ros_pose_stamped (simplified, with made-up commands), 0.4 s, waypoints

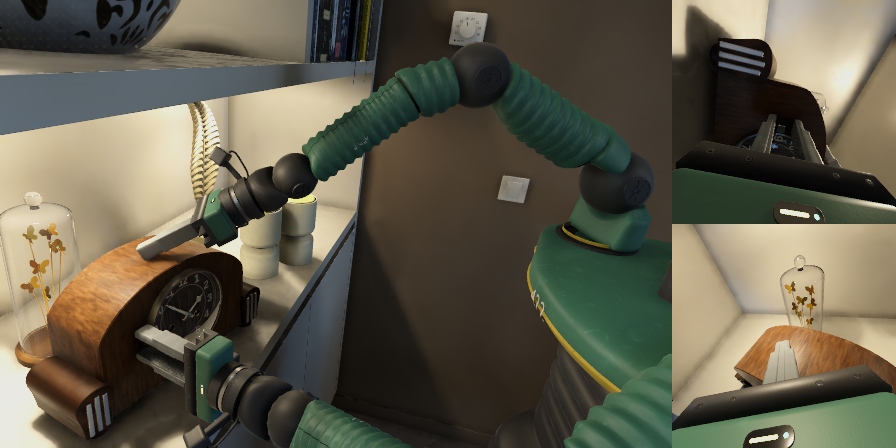R 797 -23 231, 83 25 -50, 29 -96 -1, 0. L 756 68 124, 93 -36 1, -1 0 100, 28. Base. Camera 454 585 559, 8 -93 -37, -99 -12 9
right_pose: {position: {x: 0.7966, y: -0.0233, z: 0.2314}, orientation: {x: -0.857, y: -0.125, z: -0.494, w: 0.075}}
right_gripper: {position: 0.0000}
left_pose: {position: {x: 0.7556, y: 0.0676, z: 0.1240}, orientation: {x: 0.583, y: 0.397, z: 0.400, w: 0.585}}
left_gripper: {position: 0.0275}
base: {forward: 0.0000, left: 0.0000, turn_left: 0.000}

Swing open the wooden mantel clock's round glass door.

right_pose: {position: {x: 0.7958, y: -0.0269, z: 0.2084}, orientation: {x: -0.870, y: -0.124, z: -0.472, w: 0.071}}
left_pose: {position: {x: 0.7630, y: 0.0668, z: 0.1194}, orientation: {x: 0.584, y: 0.398, z: 0.399, w: 0.584}}
base: {forward: 0.0000, left: -0.0001, turn_left: 0.000}
